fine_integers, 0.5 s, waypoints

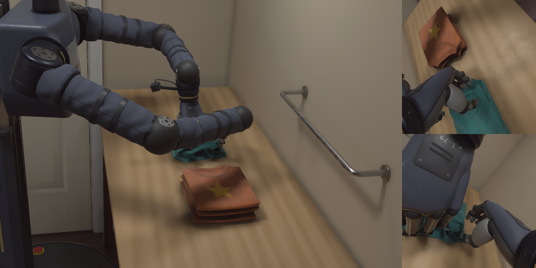R 562 73 75, -7 34 -94, -4 94 34, 36, tips 15 21 124, 22 73 125, 4 72 125, -12 73 121, -28 75 109. L 443 51 75, -8 45 -89, -30 84 46, 36, tips 15 -21 124, 21 -72 125, 4 -73 125, -12 -73 122, -28 -75 110. Camera 378 -1441 864, 7 89 -46, 100 -4 7
56246,7294,7472,779,-30372,-5312,3625,1512,2112,12439,2152,7279,12512,426,7194,12481,-1247,7320,12131,-2795,7524,10883,44278,5142,7545,4915,-30018,-7423,3633,1537,-2107,12414,2080,-7213,12513,390,-7266,12506,-1231,-7331,12186,-2764,-7499,10952

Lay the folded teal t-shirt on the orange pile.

56562,7121,9427,783,-30883,-3264,3591,1497,2096,12444,2154,7260,12509,425,7188,12485,-1244,7326,12127,-2791,7529,10880,44596,5275,9516,4984,-30590,-4455,3671,1524,-2117,12414,2083,-7208,12515,381,-7315,12547,-1228,-7336,12182,-2819,-7416,10912
